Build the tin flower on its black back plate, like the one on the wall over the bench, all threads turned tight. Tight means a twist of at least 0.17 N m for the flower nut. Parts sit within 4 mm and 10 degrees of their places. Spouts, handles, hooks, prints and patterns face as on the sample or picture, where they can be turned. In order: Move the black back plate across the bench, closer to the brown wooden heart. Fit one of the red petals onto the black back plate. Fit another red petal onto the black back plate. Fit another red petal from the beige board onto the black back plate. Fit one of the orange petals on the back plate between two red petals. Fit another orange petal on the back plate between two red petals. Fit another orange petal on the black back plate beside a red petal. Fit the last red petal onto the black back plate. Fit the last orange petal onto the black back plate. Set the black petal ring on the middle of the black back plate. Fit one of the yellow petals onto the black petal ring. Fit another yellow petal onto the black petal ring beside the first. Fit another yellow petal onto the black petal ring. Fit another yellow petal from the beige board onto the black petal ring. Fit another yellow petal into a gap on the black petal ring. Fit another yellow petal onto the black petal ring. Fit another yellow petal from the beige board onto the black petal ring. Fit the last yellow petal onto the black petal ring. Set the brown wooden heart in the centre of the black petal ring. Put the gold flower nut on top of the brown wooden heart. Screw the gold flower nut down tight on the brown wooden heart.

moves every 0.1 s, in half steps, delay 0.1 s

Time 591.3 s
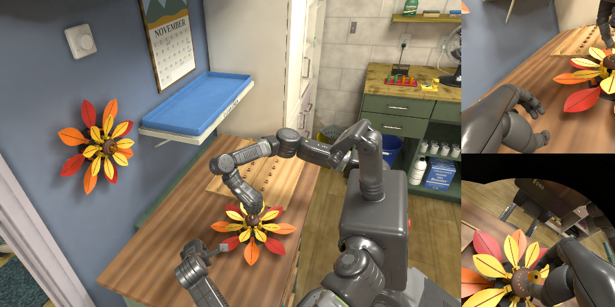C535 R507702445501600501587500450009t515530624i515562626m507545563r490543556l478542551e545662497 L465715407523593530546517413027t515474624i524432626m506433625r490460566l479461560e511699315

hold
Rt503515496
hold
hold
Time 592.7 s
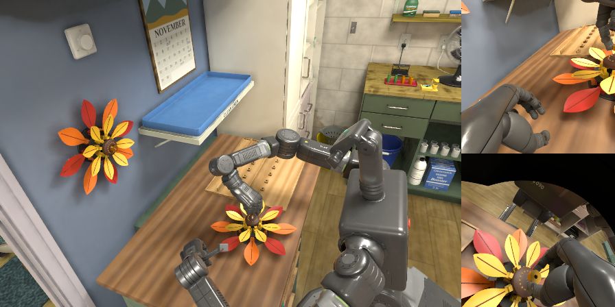C535 R507703445502600500587499450008t515530624i515562626m507545563r490543556l478542551e544663497 L465715407523593530546517413027t515474624i524432626m506433625r490460566l479461560e511699315

R503504500
R503506500e500496497
R503506500e500496497
R503504500e499502498
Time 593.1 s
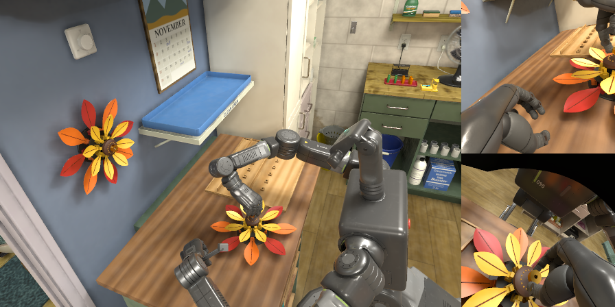C535 R507705445502600500587498450008t515530624i515562626m507545563r490543556l478542551e544663497 L465715407523593530546517413027t515474624i524432626m506433625r490460566l479461560e511699315

R504506502
R502506503
hold
R503500500
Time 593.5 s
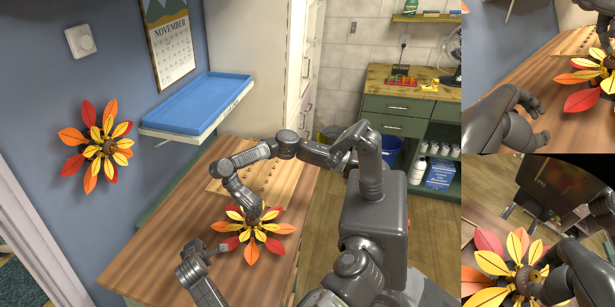C535 R507706445502600500587498450008t515530624i515562626m507545563r490543556l478542551e544664498 L465715407523593530546517413027t515474624i524432626m506433625r490460566l479461560e511699315

hold
hold
hold
R503498500500534503500
R503498500501570504500e531494562
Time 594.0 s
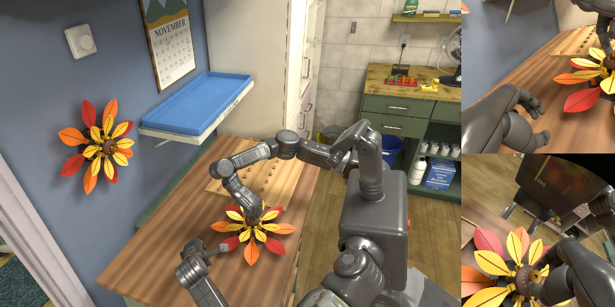C535 R507706445502600500587498450008t515530624i515562626m507545563r490543556l478542551e544664498 L465715407523593530546517413027t515474624i524432626m506433625r490460566l479461560e511699315

R502498503501598504500
R501498502500614503500e562480589
R501498502498622501500
R501498502498620501500e572456569
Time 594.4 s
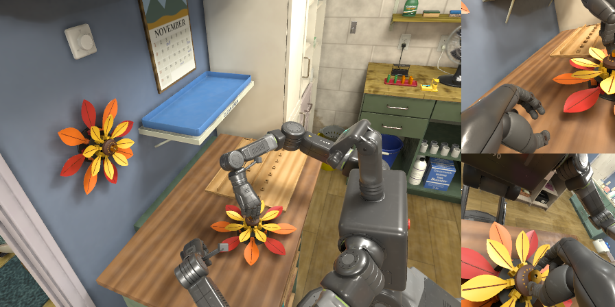C535 R506706445500600501540501408008t515530624i515562626m507545563r490543556l478542551e554662513 L465715407523593530546517413027t515474624i524432626m506433625r490460566l479461560e511699315

R501498502498614501500e569438548
R501498502498604501500e560418520
R501496502498582501500
R501496502498554501500
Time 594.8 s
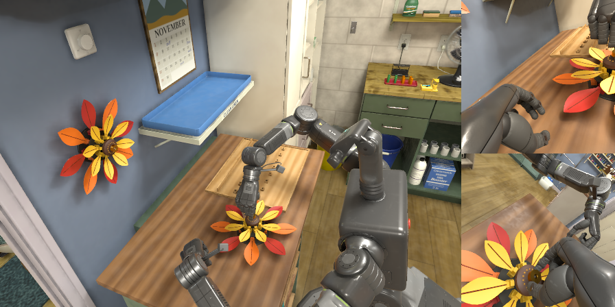C535 R506707445500600501462501407008t515530624i515562626m507545563r490543556l478542551e567649523 L465715407523593530546517413027t515474624i524432626m506433625r490460566l479461560e511699315

R501498502498534501500
R501498502500526500500e512460483
R501496502500524500500
R503496500500524500500
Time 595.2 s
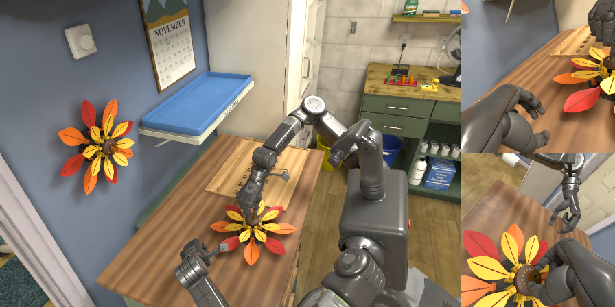C535 R506706445500600500436500424008t516530624i515562626m507545563r490543556l478542551e572639521 L465715407523593530546517413027t515474624i524432626m506433625r490460566l479461560e511699315

R502498503500524500500
R502498503500524500500
R501498502500526500500
R503498500500526500500e509450456
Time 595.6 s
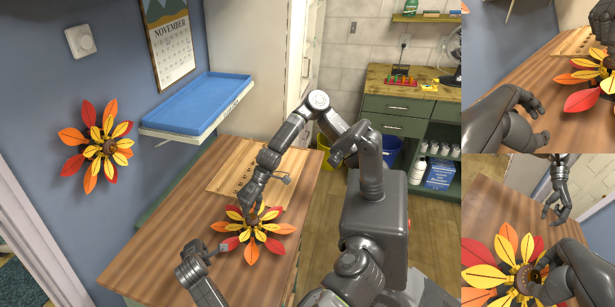C535 R506706445500600499423500436008t516530624i515562626m507545563r490543556l478542551e574631516 L465715407523593530546517413027t515474624i524432626m506433625r490460566l479461560e511699315

R503498500502538499500t500514495
R503498500503556500500
R504498502501568502500e517426392
R502498503500576500500e500468433
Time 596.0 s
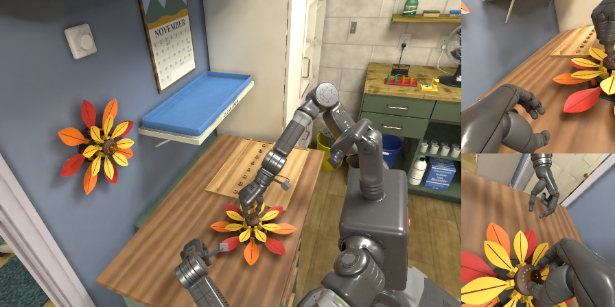C535 R506707445500600500409500460008t515530624i515562626m507545563r490543556l478542551e577617501 L465715407523593530546517413027t515474624i524432626m506433625r490460566l479461560e511699315

R501498504500590500500e474504469
R501498504500602500500t503514496e450528483
R502498503498612501500e431546484
R502498503498618501500e416566481
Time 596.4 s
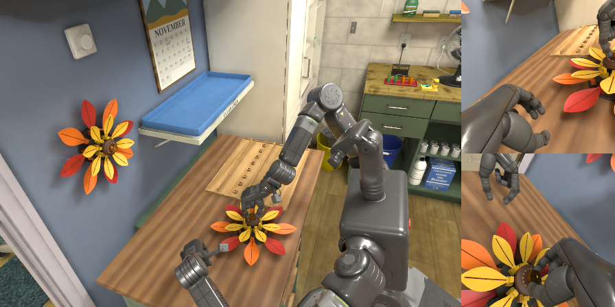C535 R506707446500600500402500521009t515529624i516561626m507545563r490543556l478542551e573615492 L465715407523593530546517413027t515474624i524432626m506433625r490460566l479461560e511699315

R503498500500622500500e414570465
R503498500502620499500e416580465
R504498499502608499500e423590478
R504498502499590498500e436590488
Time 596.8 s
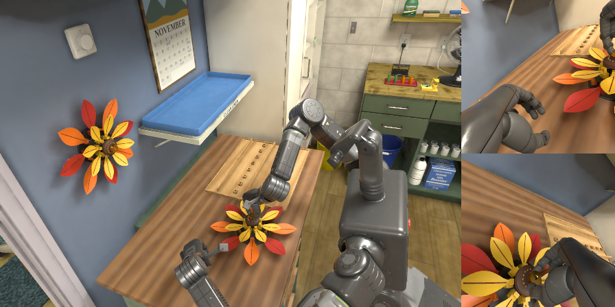C535 R506706446499600500451500587009t514529624i516561625m507545563r490543556l478542551e557629487 L465715407523593530546517413027t515474624i524432626m506433625r490460566l479461560e511699315

R504498502499554498500e464558495
hold
R503498500500504500500
hold
